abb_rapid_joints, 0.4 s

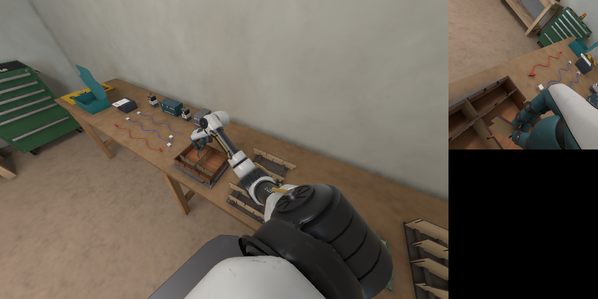R joints 28 25 86 46 -82 -35, 557 -329 127, 5 0 -100, 81 59 4, 0, tips 16 38 124, 24 51 126, 7 52 126, -10 43 56, -22 42 51. Torso joints 450. Base. Head -42 46. Camera 52 -58 704, 52 -46 -73, -66 -75 0
MoveAbsJ [27.8,24.8,86.3,45.6,-81.6,-35.3], vmax, fine, tool0;
g_MoveTo 0.0;
Set_thumb [15.7,37.9,124.3];
Set_index [24.2,51.5,125.9];
Set_middle [6.9,52.1,125.7];
Set_ring [-10.0,43.3,55.8];
Set_little [-21.8,41.6,50.6];
Set_torso [450.5];
Set_base [0.0,0.0,0.0];
Set_head [-41.5,46.3];

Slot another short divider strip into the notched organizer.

MoveAbsJ [31.9,10.9,82.7,23.4,-77.5,-22.8], vmax, fine, tool0;
g_MoveTo 0.4;
Set_thumb [17.5,53.7,118.8];
Set_index [21.8,43.2,122.7];
Set_middle [5.2,44.3,121.6];
Set_ring [-10.3,42.7,56.0];
Set_little [-21.4,41.6,50.6];
